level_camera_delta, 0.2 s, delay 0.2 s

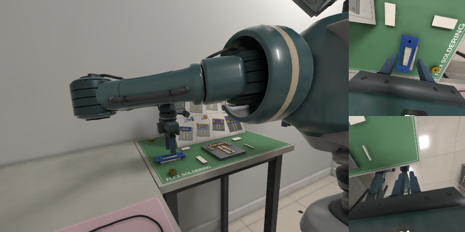R 464 204 670, 0 100 0, 91 0 40, 15. L -31 267 613, 0 100 -1, 32 -1 -95, 55. Base. Camera 1161, -1 21 98, 100 6 0

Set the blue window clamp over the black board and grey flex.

R500500500 L499521503500501500500 B500500500
